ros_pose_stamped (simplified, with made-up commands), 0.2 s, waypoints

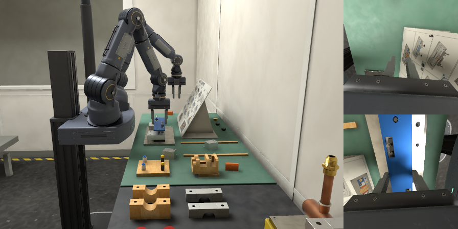R 311 -4 79, 0 0 -100, -100 0 0, 56. L 418 297 161, 0 0 -100, 100 -1 0, 25. Base. Camera 317 -1365 449, 4 97 -24, 100 -4 0
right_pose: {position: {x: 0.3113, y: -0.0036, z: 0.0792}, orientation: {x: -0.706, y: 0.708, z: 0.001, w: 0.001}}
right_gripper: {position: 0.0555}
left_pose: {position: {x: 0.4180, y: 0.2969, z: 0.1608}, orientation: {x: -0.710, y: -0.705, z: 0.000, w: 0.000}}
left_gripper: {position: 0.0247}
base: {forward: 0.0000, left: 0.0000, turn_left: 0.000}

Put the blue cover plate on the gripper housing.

right_pose: {position: {x: 0.3113, y: -0.0036, z: 0.0692}, orientation: {x: -0.705, y: 0.709, z: -0.003, w: -0.002}}
right_gripper: {position: 0.0455}
left_pose: {position: {x: 0.4183, y: 0.2964, z: 0.1612}, orientation: {x: -0.710, y: -0.705, z: 0.000, w: 0.000}}
base: {forward: -0.0004, left: 0.0001, turn_left: 0.000}
